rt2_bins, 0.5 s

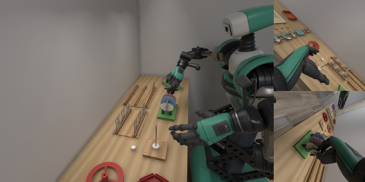R 423 -33 125, 46 2 -89, -3 100 1, 0, tips 16 45 122, 21 60 123, 4 58 122, -10 40 66, -21 39 60. L 366 444 237, 57 -69 -45, -69 -70 20, 96, tips 15 12 123, 21 -106 124, 4 -106 125, -13 -107 122, -28 -104 102. Base. Camera 414 872 561, 23 -86 -45, -97 -24 -4

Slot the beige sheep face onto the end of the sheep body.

0 128 128 128 128 128 128 229 127 115 131 128 134 129 128 134 129 128 128 128 128 128 128 128 128 128 128 128 128 0 128 128 128 128 128 128 128 128 128 128 128 128 128 128 128 128 128 128
